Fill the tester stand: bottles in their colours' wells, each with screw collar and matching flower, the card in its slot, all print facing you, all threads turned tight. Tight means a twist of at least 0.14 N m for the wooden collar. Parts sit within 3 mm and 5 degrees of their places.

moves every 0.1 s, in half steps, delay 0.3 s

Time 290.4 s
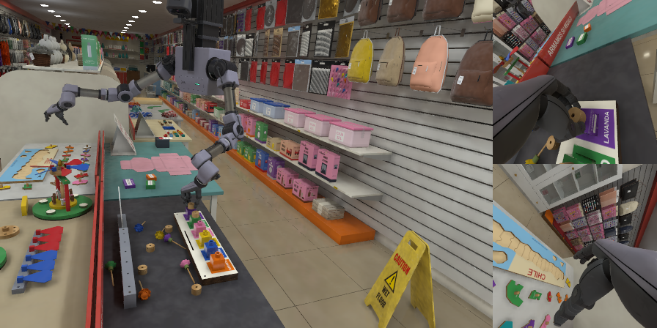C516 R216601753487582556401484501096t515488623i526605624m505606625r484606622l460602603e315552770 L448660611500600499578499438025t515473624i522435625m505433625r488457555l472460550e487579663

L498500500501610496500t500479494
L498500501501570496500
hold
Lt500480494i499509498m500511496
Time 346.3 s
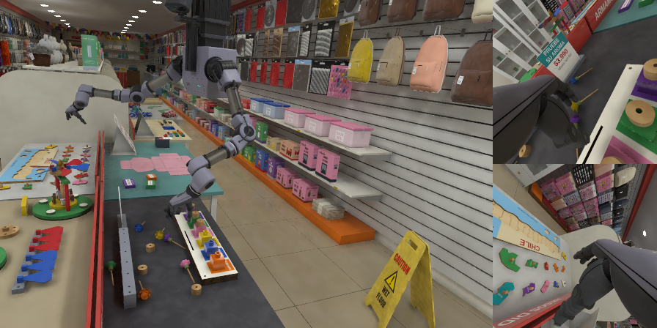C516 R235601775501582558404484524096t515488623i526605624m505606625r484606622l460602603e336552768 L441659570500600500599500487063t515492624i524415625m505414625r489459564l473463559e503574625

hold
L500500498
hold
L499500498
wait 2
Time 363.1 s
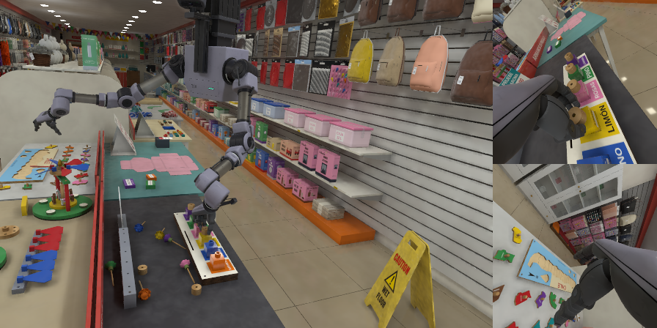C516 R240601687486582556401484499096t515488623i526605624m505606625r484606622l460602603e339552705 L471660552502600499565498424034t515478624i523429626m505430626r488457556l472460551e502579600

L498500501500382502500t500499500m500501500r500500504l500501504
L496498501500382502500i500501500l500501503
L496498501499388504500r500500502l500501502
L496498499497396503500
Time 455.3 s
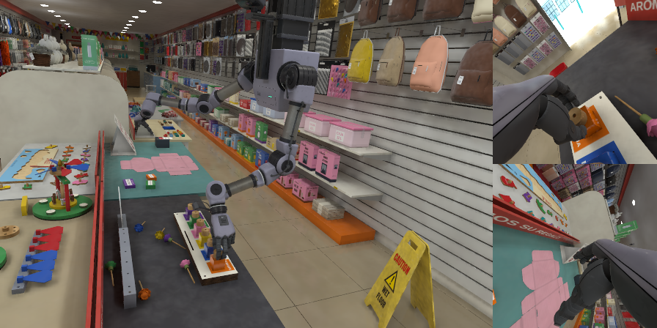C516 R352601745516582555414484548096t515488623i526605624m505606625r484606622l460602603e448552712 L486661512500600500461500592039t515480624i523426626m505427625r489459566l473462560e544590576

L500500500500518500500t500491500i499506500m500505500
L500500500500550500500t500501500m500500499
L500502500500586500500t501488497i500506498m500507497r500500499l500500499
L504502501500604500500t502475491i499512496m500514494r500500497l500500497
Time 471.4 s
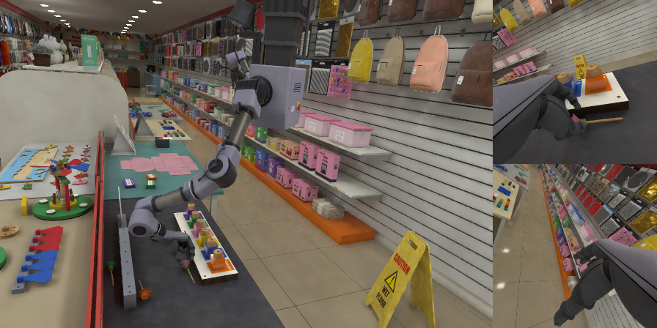C516 R485531843514598516524481595096t515488623i526605624m505606625r484606622l460602603e519526754 L457672513534594492429520433014t515473625i522434626m505456574r489460566l473463559e484586519

L502506500
hold
hold
hold
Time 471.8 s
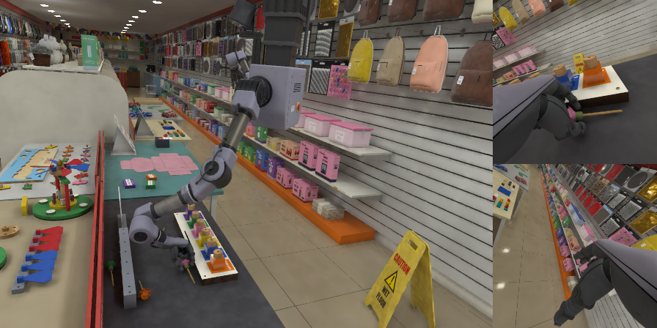C516 R485531843514598516524481595096t515488623i526605624m505606625r484606622l460602603e519526754 L458678513534594492428520433014t515473625i522434626m505456574r489460566l473463559e480590525

Lt500495500i500504500
Lt500494500i500506500
Lt500494500
Lt500494500i499506500
Lt500494500i500506500
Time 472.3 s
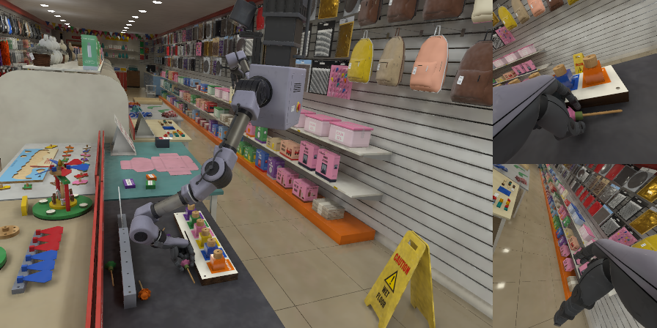C516 R485531843514598516524481595096t515488623i526605624m505606625r484606622l460602603e519526754 L458678513534594491428520433011t515471625i522435626m505456574r489460566l473463559e480590525

Lt500498499i500502499
Lt501495498i500506498m500500499r500500499l500500499
Lt501494497i500507497m500500497r500500497l500500498
Lt501492498i499507498l500500497
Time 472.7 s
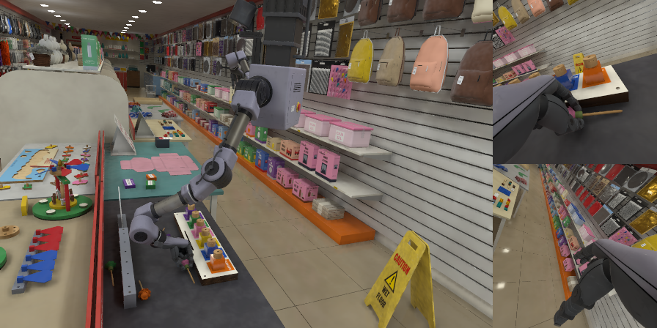C516 R485531843514598516524481595096t515488623i526605624m505606625r484606622l460602603e519526754 L458678513534594491428520433004t515466625i522440627m505456574r489460566l473463559e480590525

Lt501493498m500500497r500500497
Lm500500497r500500497l500500498
Lm500500497l500499498
hold
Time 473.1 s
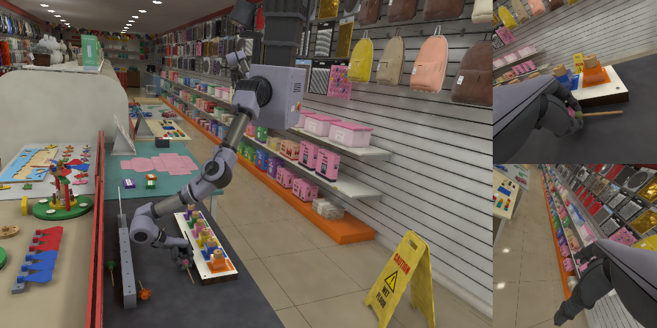C516 R485531843514598516524481595096t515488623i526605624m505606625r484606622l460602603e519526754 L458678513534594491428520433003t515466624i522441626m505456572r489460563l473462557e480590525

L498494500498500500500m500500497r500499498l500499498
L498486500
L500474498488498499500
L505464497471494501500
L509462498448490503500
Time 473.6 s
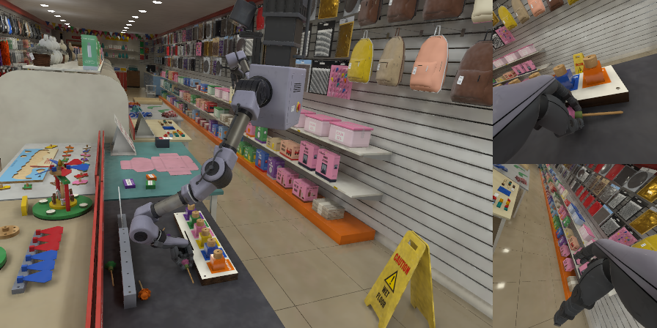C516 R485531843514598516524481595096t515488623i526605624m505606625r484606622l460602603e519526754 L457677513534594491428519433003t515466624i522441626m505456568r489460560l473462554e481590525

L511464499426484508500
L508470502413480517500
L505474503409476527500
L500474506412474540500
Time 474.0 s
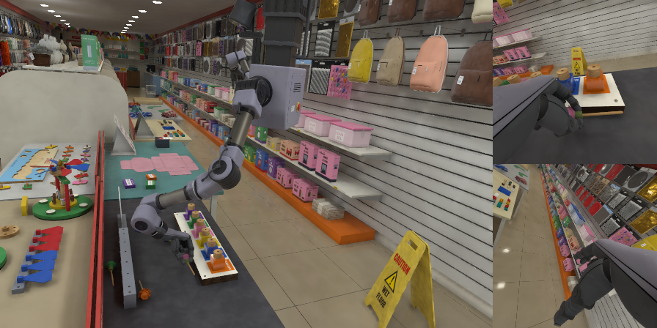C516 R485531843514598516524481595096t515488623i526605624m505606625r484606622l460602603e519526754 L458670512533590471431502428003t515466624i522441626m505456566r488459559l473461554e490586517

L495472511415474553500
L492470516424474563500
L488468522434476574500
L485468527445478581500
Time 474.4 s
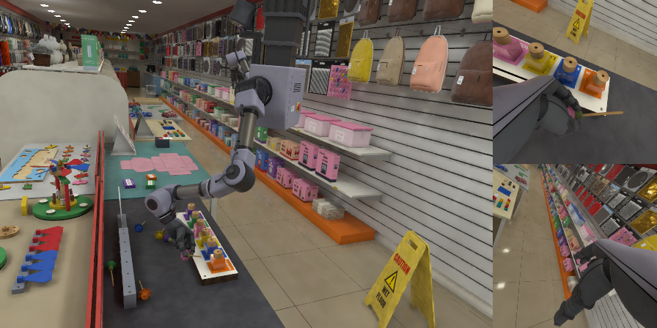C516 R485531843514598516524481595096t515488623i526605624m505606625r484606622l460602603e519526754 L459663511528561425449443435003t514466624i522441626m505456566r488459559l473461554e502590519

L483466533455482588500
L481464543466486595500
L481464549478490597500
L480462555489494600500
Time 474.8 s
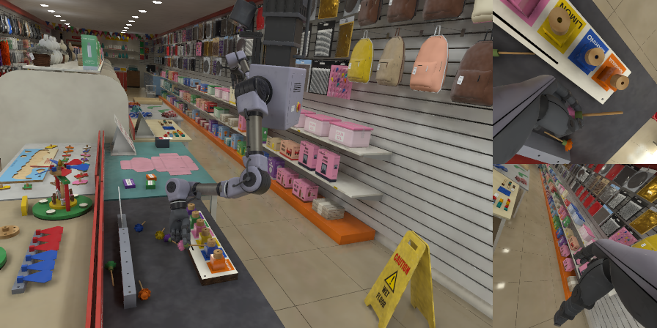C516 R485531843514598516524481595096t515488623i526605624m505606625r484606622l460602603e519526754 L456655514520531407502405469003t514466624i522441626m505456566r488459559l473461554e517596531

L482458564501502603500
L484458570512510598500
L487458577522516594500
L490460580528522587500
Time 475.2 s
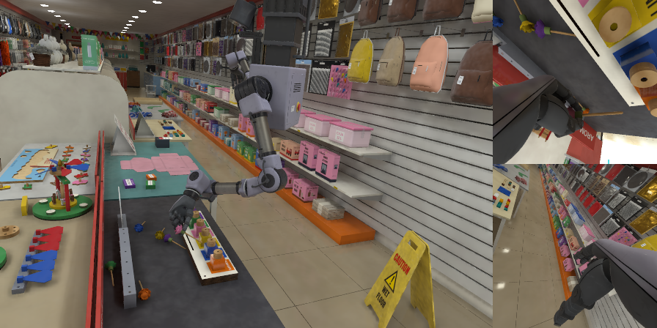C516 R485531843514598516524481595096t515488623i526605624m505606625r484606622l460602603e519526754 L452646524510526404569429488003t514466624i522441626m505456566r488459559l473461554e535597544

L496464580532526576500
L499472568530526559500
L500484548521522538500t502494499i499508498r500499500
L499494527512514519500
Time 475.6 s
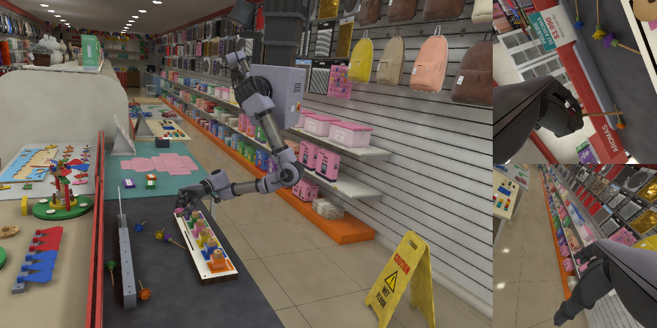C516 R485531843514598516524481595096t515488623i526605624m505606625r484606622l460602603e519526754 L447636541479536409597492475003t514466624i522441626m505456566r488459559l473461554e551591550

L500500510506508508500
L500502502
hold
hold
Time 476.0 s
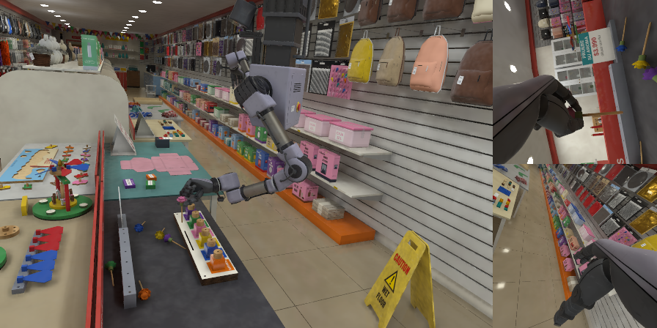C516 R485531843514598516524481595096t515488623i526605624m505606625r484606622l460602603e519526754 L447632552454540420589528463003t515467625i521441626m505456566r488458559l473461554e557586548

hold
hold
hold
L500500498
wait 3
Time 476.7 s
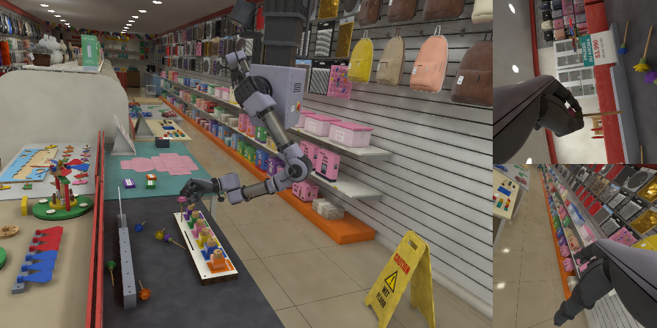C516 R485531843514598516524481595096t515488623i526605624m505606625r484606622l460602603e519526754 L447632552453540422588529462003t515467625i521442626m505456566r488458559l473461554e557586547

B500499500
B497491500
B492477500
B487463500
B485455499
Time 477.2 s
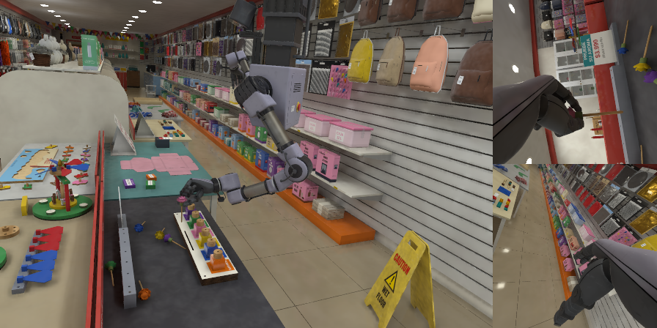C516 R485531843514598516524481595096t515488623i526605624m505606625r484606622l460602603e519526755 L447632552453540422588529462003t515467625i521442626m505456566r488458559l473461554e557586547

L501502502 B485455499
B488464499
B493479500
hold
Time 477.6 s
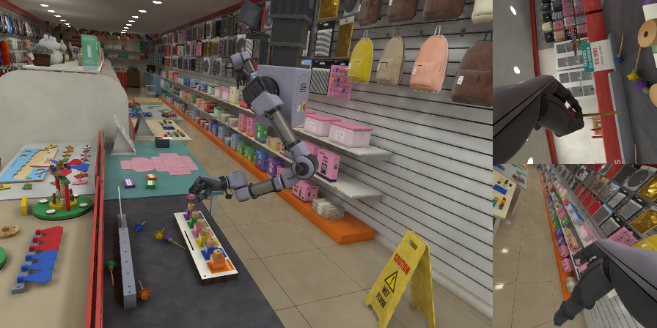C516 R495531854514598516524481595096t515488623i526605624m505606625r484606622l460602603e529526765 L456632563453540422588529462003t515467625i521442626m505456566r488458559l473461554e566586557

hold
hold
hold
hold
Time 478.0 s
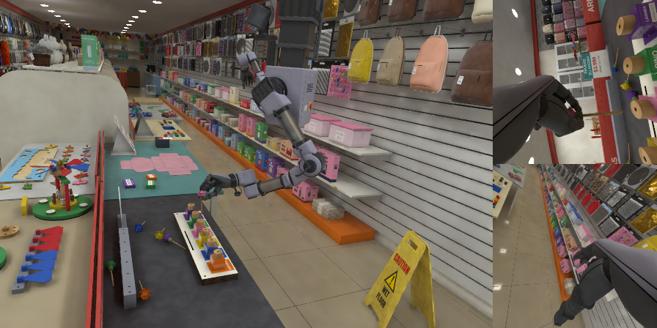C516 R503531863514598516524481595096t515488623i526605624m505606625r484606622l460602603e536526774 L464632572453540422588529462003t515467625i521442626m505456566r488458559l473461554e574586566

hold
L500506500
L501512502
L500514502
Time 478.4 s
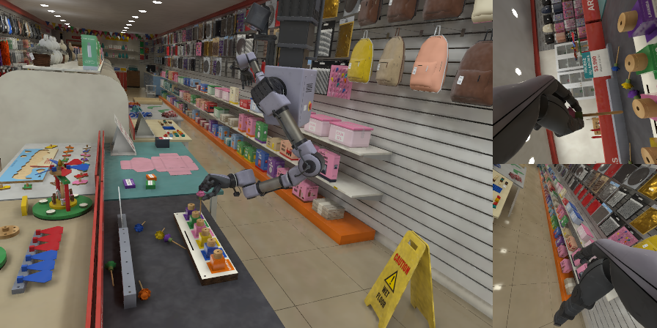C516 R502531862514598516524481595096t515488623i526605624m505606625r484606622l460602603e536526773 L463632571453540422588529462003t515467625i521442626m505456566r488458559l473461554e573586565

L500514502
L500512500
L500506500
hold
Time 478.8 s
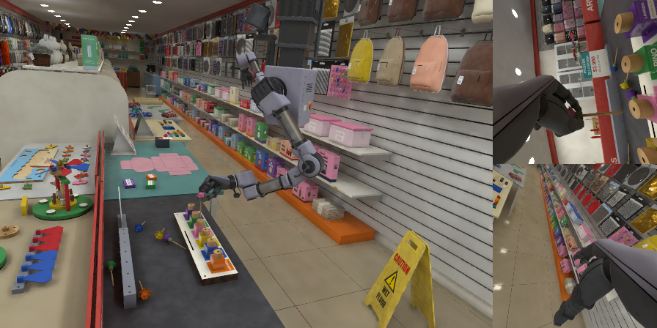C516 R502531862514598516524481595096t515488623i526605624m505606625r484606622l460602603e536526773 L463634571453540422588529462003t515467625i521442626m505456566r488458559l473461554e572586566

hold
L501510502
L500518506
L499520504
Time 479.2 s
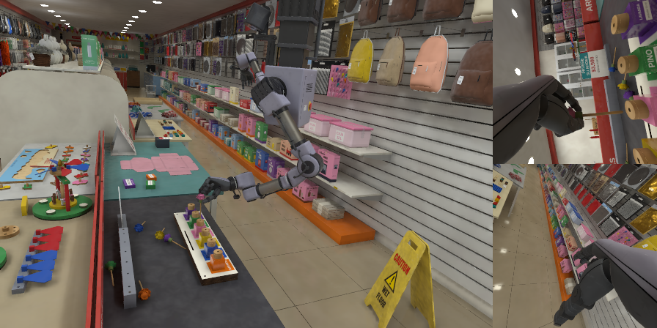C516 R502531862514598516524481595096t515488623i526605624m505606625r484606622l460602603e536526773 L463636571453540422588529462003t515467625i521442626m505456566r488458559l473461554e572587566

L500516502502500499500
hold
L500502500
hold
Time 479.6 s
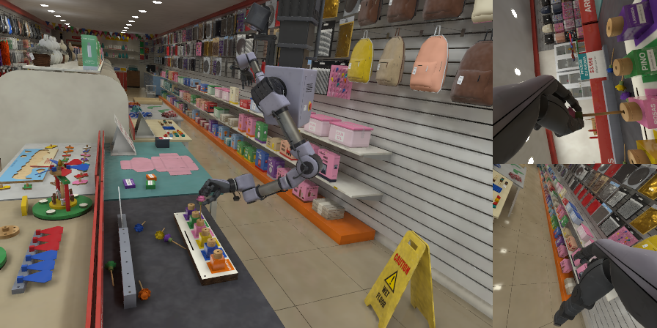C516 R502531862514598516524481595096t515488623i526605624m505606625r484606622l460602603e536526773 L463639572453540422588529462003t515467625i521442626m505456566r488458559l473461554e571588567

hold
L500512500
L500528500
L500546500
L500556500
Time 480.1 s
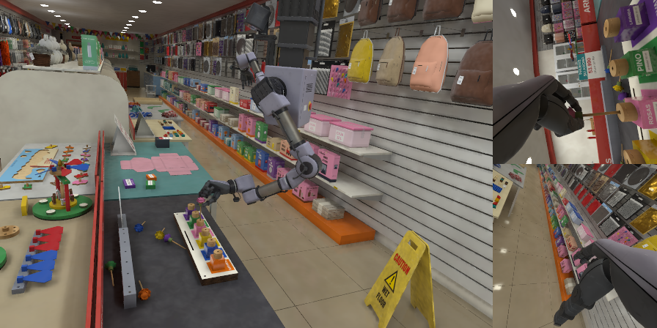C516 R502531862514598516524481595096t515488623i526605624m505606625r484606622l460602603e536526773 L463640572453541422588528462003t515467625i521442626m505456566r488458559l473461554e571588567

L500556500
L500548500500500500500
L500532500
L502518500
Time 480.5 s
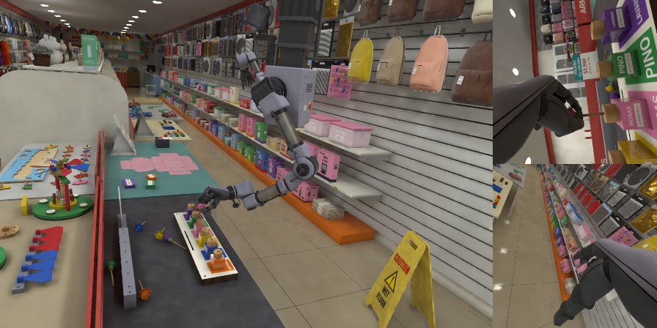C516 R502531862514598516524481595096t515488623i526605624m505606625r484606622l460602603e536526773 L463649572453541422588529462003t515467625i521442626m505456566r488458559l473461554e567591567

L500508500
L500502500
hold
hold
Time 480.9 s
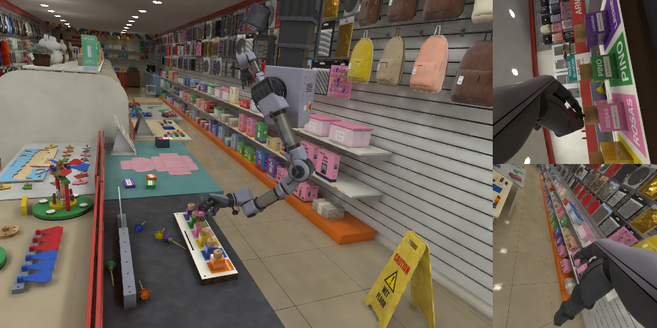C516 R502531862514598516524481595096t515488623i526605624m505606625r484606622l460602603e536526773 L463656572453541422588529462003t515467625i521442626m505456566r488458559l473461554e564593568

Lt501496499i500503499
L500502500t500501500i500501500
Li500499500
L501498502t500501500
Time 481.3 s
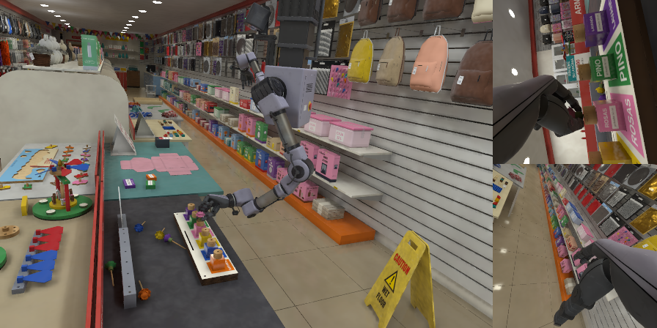C516 R502531862514598516524481595096t515488623i526605624m505606625r484606622l460602603e536526773 L463656572453541422588529462003t515467625i521442626m505456566r488458559l473461554e563593569

L509494513t500501500i500499500
L516488527t500501500i500499500
L519472540502498499500t500505500i500495500
L514456543509496498500t501507499i501492499m500500504r500501503l500501503
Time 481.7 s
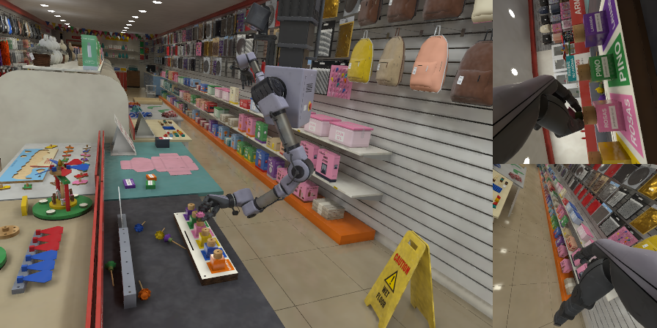C516 R502531862514598516524481595096t515488623i526605624m505606625r484606622l460602603e536526773 L463656572453541422588529462006t515468625i522440626m505456566r488458559l473461554e564593569

L488448524524492494500t500509499i501490499m500500506r500501505l500501504
L457446499540486489500t500508500i501491500m500500506r500501505l500501505
L427460480553480486500t500505500m500500504r500501504
L412482472562476485500l500500502
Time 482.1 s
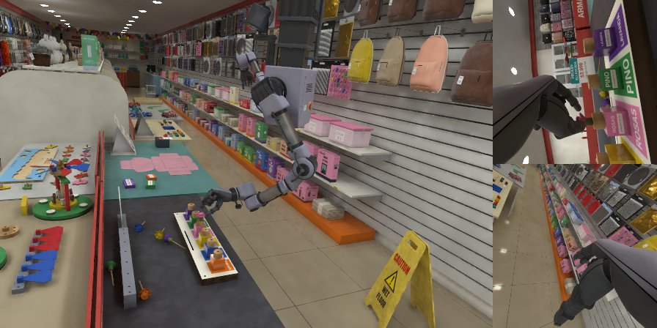C516 R502531862514598516524481595096t515488623i526605624m505606625r484606622l460602603e536526773 L467651580455544422589529464011t515472625i522436626m505456567r488458559l473462554e570591575

L403510467566476484500r500500502
L404532465568476482500m500500501r500500501
L400548463571474481500
L399556460571474479500
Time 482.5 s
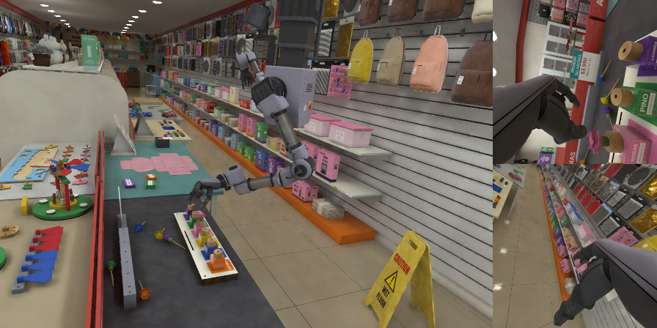C516 R502531862514598516524481595096t515488623i526605624m505606625r484606622l460602603e536526773 L454644578470574440595529488023t515480624i523427626m505456573r489460565l473463559e565595576

L410556463562476483500
L431550470549480486500
L459542483533488492500
L478528490517494496500
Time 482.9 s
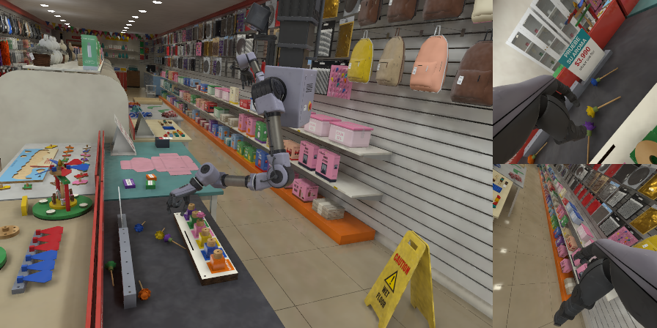C516 R502531862514598516524481595096t515488623i526605624m505606625r484606622l460602603e536526773 L433655572490598483598513517023t515480624i523427626m505456574r489460566l473462559e539599558

L495516497
L500508498
hold
hold
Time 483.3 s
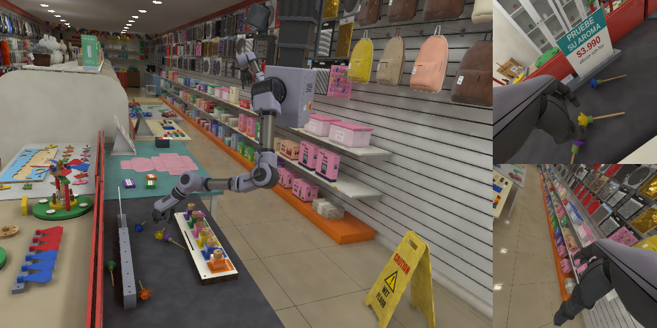C516 R502531862514598516524481595096t515488623i526605624m505606625r484606622l460602603e536526773 L423664568498600509596500529023t515480624i523427626m505456574r489460566l473462559e525598551

hold
L496504501506498493500t500498500i500504499
L490514500514496485500t500495500i499507499
L484528498519494480500
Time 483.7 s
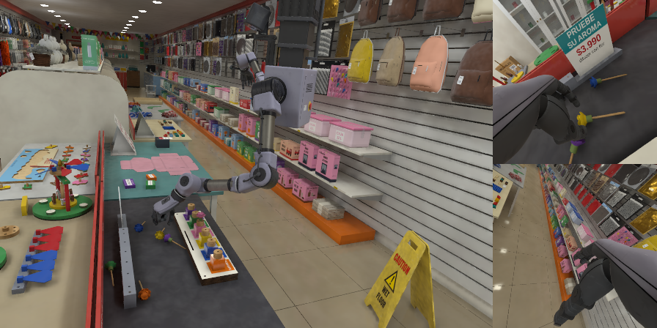C516 R502531862514598516524481595096t515488623i526605624m505606625r484606622l460602603e536526773 L423665568498600509596499529023t515480624i523427626m505456574r489460566l473462559e525598551

L486542499520494478500t500496500
L492548500514496485500t500496500i500503500
L496546501t500496500i500503500
L502534500t500496500i500503500
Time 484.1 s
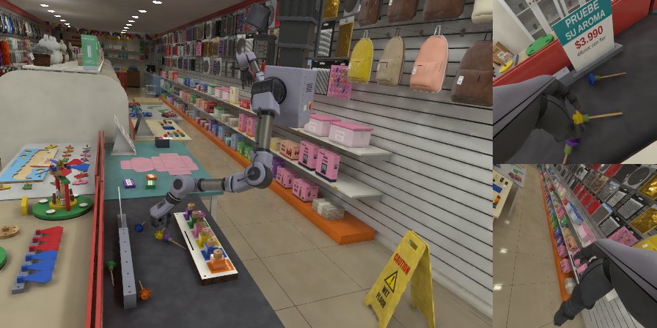C516 R502531862514598516524481595096t515488623i526605624m505606625r484606622l460602603e536526773 L421669568509598520594485531016t515475624i522434625m505456574r489460566l473462559e520598550

L502520500t500496500i500503500
L498508500t500496500i500503500
Lt500496500i500503500
L500500500t500496500i500504500
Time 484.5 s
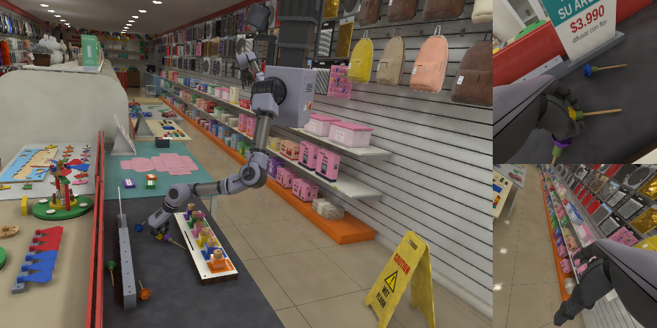C516 R502531862514598516524481595096t515488623i526605624m505606625r484606622l460602603e536526773 L421678569513596525593479531010t515471624i522437625m505456574r489460566l473462559e515599554

Lt500496500
Lt500499500i500501500
Lt501495498i500504498m500500498r500500498l500500499
Lm500500497r500500497l500500497
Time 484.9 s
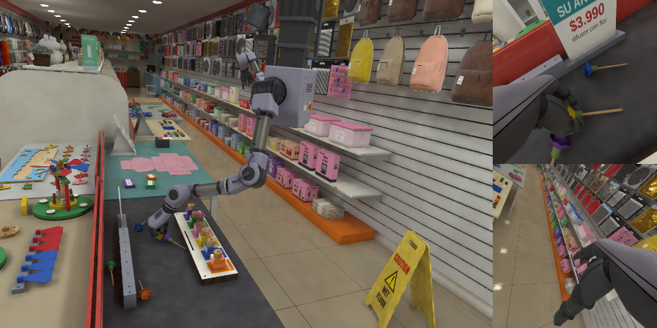C516 R502531862514598516524481595096t515488623i526605624m505606625r484606622l460602603e536526773 L421678569513596524593480532005t515468625i522440625m505456574r489460566l473462559e514599555

Lt501493498i500506498
L500498500t500494499m500500497r500500497
L502490500m500500497r500500497l500500498
L504478499498502501500m500500497
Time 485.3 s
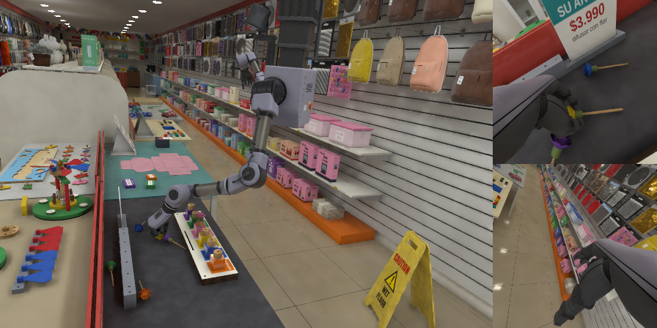C516 R502531862514598516524481595096t515488623i526605624m505606625r484606622l460602603e536526773 L421678569513596524593480532003t515466624i522440625m505456572r489460564l473462557e514599555

L511456497491506504500m500500497r500499498l500499498
L524434496483510508500
L544418490469518515500
L563410487458526520500
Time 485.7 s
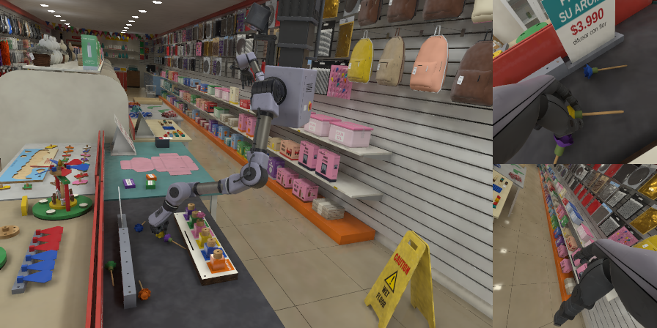C516 R502531862514598516524481595096t515488623i526605624m505606625r484606622l460602603e536526773 L421675568512597522593481531003t514466624i522441625m505456569r489460561l473462555e515599554

L574408486450532525500
L578406485446534526500
L579408483444534525500
L579414483446532526500t502495499m500500499r500499499l500499499
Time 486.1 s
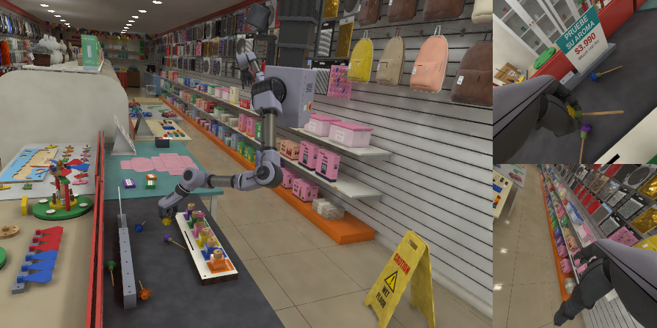C516 R502531862514598516524481595096t515488623i526605624m505606625r484606622l460602603e536526773 L431657565501600496598500519003t514466624i522441625m505456567r488459560l473461554e528595545

L583422480444534527500
L582442477444534527500
L582470477441536529500
L582498477442536527500
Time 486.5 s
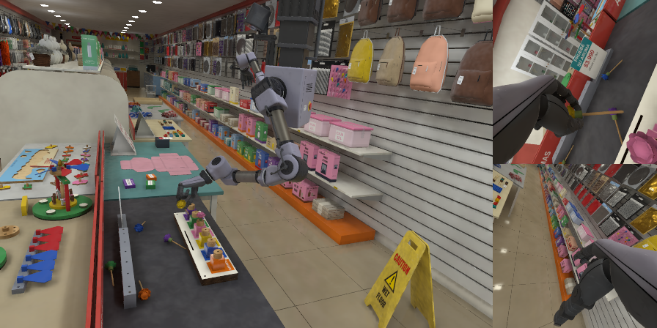C516 R502531862514598516524481595096t515488623i526605624m505606625r484606622l460602603e536526773 L447637560477589460597521490003t514466624i522441625m505456567r488458559l473461554e550585539

L577520480449532524500
L566532482456528520500
L543534486470520513500
L520526493486510507500
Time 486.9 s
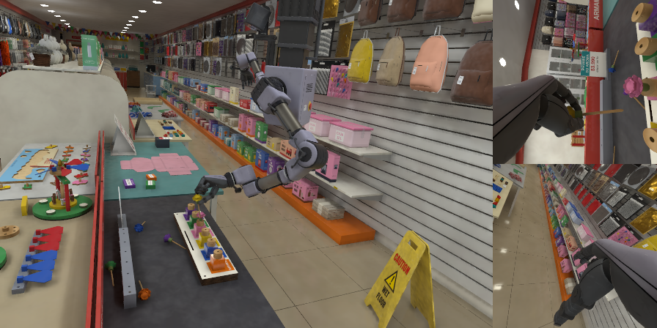C516 R502531862514598516524481595096t515488623i526605624m505606625r484606622l460602603e536526773 L464630554448558437585528455003t515466625i522441625m505456566r488458559l472461553e564569531

L509516496
L504508499
hold
hold
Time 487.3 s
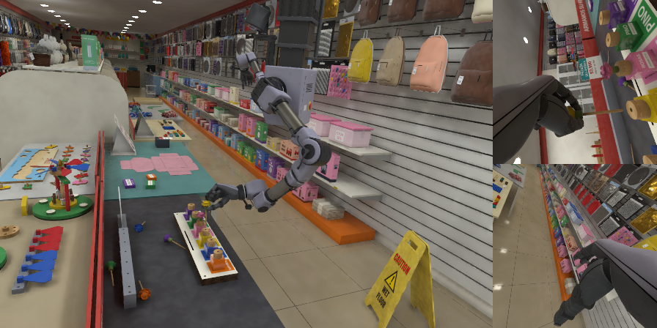C516 R502531862514598516524481595096t515488623i526605624m505606625r484606622l460602603e536526773 L471635552436541435576526441003t515466625i522441625m505456566r488458559l472461553e566566531

hold
L500508498
L500516498501500502500
L500518498
L500514500
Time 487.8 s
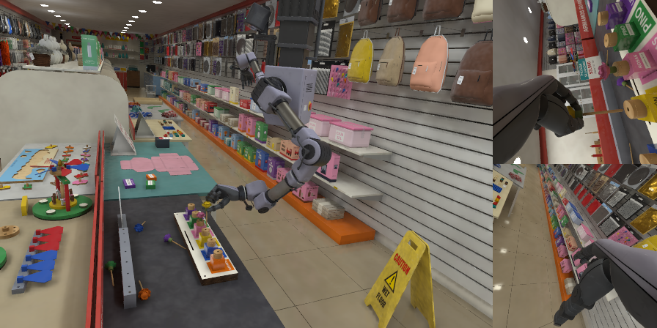C516 R502531862514598516524481595096t515488623i526605624m505606625r484606622l460602603e536526773 L471636552436541435576526441003t515466625i522441625m505456566r488458559l472461553e567566531

hold
L500502500
hold
Lt502494498
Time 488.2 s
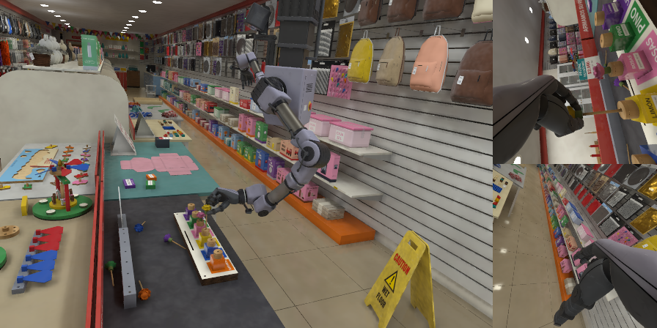C516 R502531862514598516524481595096t515488623i526605624m505606625r484606622l460602603e536526773 L471639552435541436576527441003t515466625i522441625m505456566r488458559l472461553e566568533

hold
hold
L500514500
L500530500
L500546500
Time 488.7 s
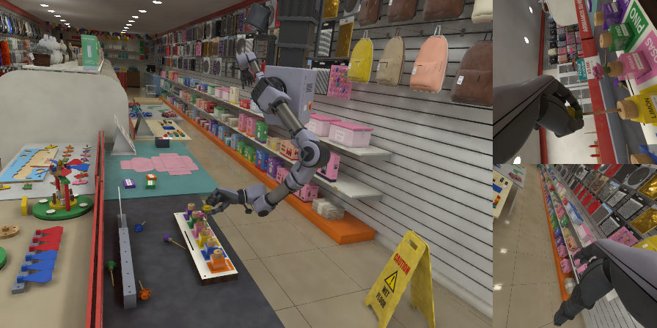C516 R502531862514598516524481595096t515488623i526605624m505606625r484606622l460602603e536526773 L471639552435541436576527441003t515466624i522441625m505456566r488458559l472461553e566568533

L500556500
L500556500
L501548502
L500532500
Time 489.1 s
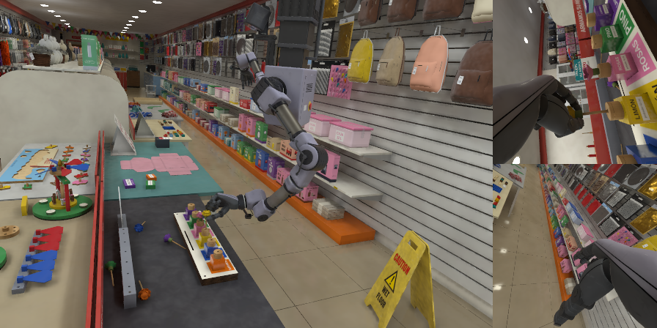C516 R502531862514598516524481595096t515488623i526605624m505606625r484606622l460602603e536526773 L471647551435541435576527441003t515466624i522441625m505456566r488458559l472461553e566572535

L500518500
hold
hold
hold
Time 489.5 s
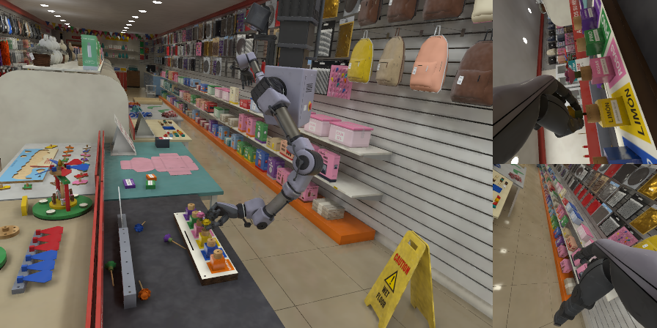C516 R502531862514598516524481595096t515488623i526605624m505606625r484606622l460602603e536526773 L471655552435540436576527441003t515466624i522441625m505456566r488458559l472461553e563578540

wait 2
L500502500t501497499i500503499
Lt500501500i500501500
Li500499500
L502498500i500499500
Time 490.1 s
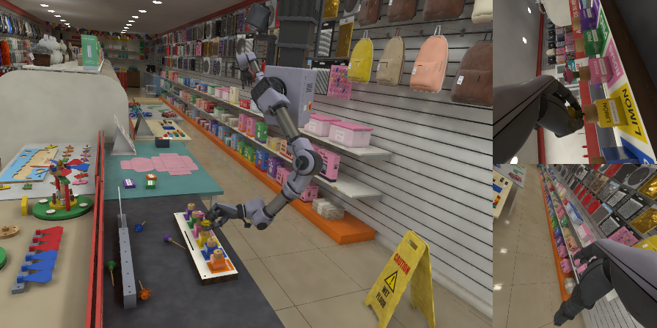C516 R502531862514598516524481595096t515488623i526605624m505606625r484606622l460602603e536526773 L471656552435541436576527441003t515466624i522441625m505456566r488458559l472461553e563579541

L512494511t500501500i500499500
L525486525i500498500
L531470531498496500500t500505500i500495500
L523456524492488498500t500509500i501491500m500500504r500501503l500501503
